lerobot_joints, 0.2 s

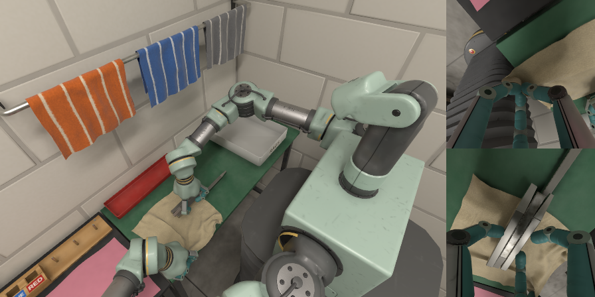R joints 94 -1 -110 87 -109 83 63, 453 83 855, 0 0 -100, -100 0 0, 44, tips 0 -36 136, 20 14 131, -25 14 134. L joints 98 69 -124 134 -109 59 43, 318 237 849, -5 -37 -93, 100 -2 -4, 0, tips 0 9 144, 5 -3 142, -5 -3 141. Torso joints 347. Base. Camera 49 362 1625, 45 -53 -72, -78 -62 -3
{"right_j1.pos": 93.6, "right_j2.pos": -1.2, "right_j3.pos": -109.7, "right_j4.pos": 87.2, "right_j5.pos": -109.3, "right_j6.pos": 83.2, "right_j7.pos": 62.9, "right_grip.pos": 31, "right_thumb_x.pos": 0.0, "right_thumb_y.pos": -36.0, "right_thumb_z.pos": 135.8, "right_index_x.pos": 20.3, "right_index_y.pos": 13.8, "right_index_z.pos": 131.3, "right_middle_x.pos": -24.8, "right_middle_y.pos": 14.5, "right_middle_z.pos": 133.9, "left_j1.pos": 98.2, "left_j2.pos": 68.7, "left_j3.pos": -123.7, "left_j4.pos": 133.5, "left_j5.pos": -108.5, "left_j6.pos": 59.3, "left_j7.pos": 43.2, "left_grip.pos": 0, "left_thumb_x.pos": 0.0, "left_thumb_y.pos": 9.0, "left_thumb_z.pos": 143.5, "left_index_x.pos": 5.4, "left_index_y.pos": -3.1, "left_index_z.pos": 142.0, "left_middle_x.pos": -4.9, "left_middle_y.pos": -2.8, "left_middle_z.pos": 141.2, "t1.pos": 346.9, "forward.pos": 0.0, "left.pos": 0.0, "turn_left.pos": 0.0}

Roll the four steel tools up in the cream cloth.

{"right_j1.pos": 93.6, "right_j2.pos": -4.4, "right_j3.pos": -109.2, "right_j4.pos": 86.5, "right_j5.pos": -109.5, "right_j6.pos": 83.8, "right_j7.pos": 64.8, "right_grip.pos": 20, "right_thumb_x.pos": 0.0, "right_thumb_y.pos": -26.2, "right_thumb_z.pos": 132.3, "right_index_x.pos": 18.5, "right_index_y.pos": 5.8, "right_index_z.pos": 128.3, "right_middle_x.pos": -24.7, "right_middle_y.pos": 9.3, "right_middle_z.pos": 132.4, "left_j1.pos": 98.2, "left_j2.pos": 68.7, "left_j3.pos": -123.7, "left_j4.pos": 133.5, "left_j5.pos": -108.6, "left_j6.pos": 59.3, "left_j7.pos": 43.3, "left_grip.pos": 19, "left_thumb_x.pos": 0.0, "left_thumb_y.pos": -14.4, "left_thumb_z.pos": 127.0, "left_index_x.pos": -21.8, "left_index_y.pos": 12.3, "left_index_z.pos": 116.8, "left_middle_x.pos": 21.2, "left_middle_y.pos": 12.3, "left_middle_z.pos": 116.7, "t1.pos": 347.0, "forward.pos": 0.0, "left.pos": 0.0, "turn_left.pos": 0.0}
